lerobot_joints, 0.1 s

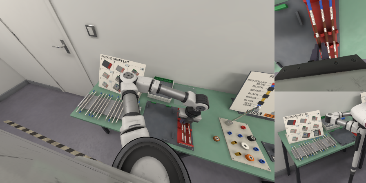R joints -32 89 98 127 96 84 -95, 569 -197 859, 1 0 -100, 0 -100 0, 9. Torso joints 655. Base. Head 16 49. Camera 245 22 1444, 64 18 -75, 28 -96 0
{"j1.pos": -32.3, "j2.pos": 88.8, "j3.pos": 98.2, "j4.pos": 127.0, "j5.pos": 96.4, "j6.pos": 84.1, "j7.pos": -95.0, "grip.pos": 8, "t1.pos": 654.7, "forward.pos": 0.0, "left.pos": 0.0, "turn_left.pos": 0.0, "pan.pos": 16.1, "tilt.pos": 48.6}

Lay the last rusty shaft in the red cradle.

{"j1.pos": -32.3, "j2.pos": 88.3, "j3.pos": 99.4, "j4.pos": 126.5, "j5.pos": 97.5, "j6.pos": 83.5, "j7.pos": -94.7, "grip.pos": 0, "t1.pos": 654.7, "forward.pos": -0.2, "left.pos": 0.0, "turn_left.pos": 0.0, "pan.pos": 16.0, "tilt.pos": 48.6}
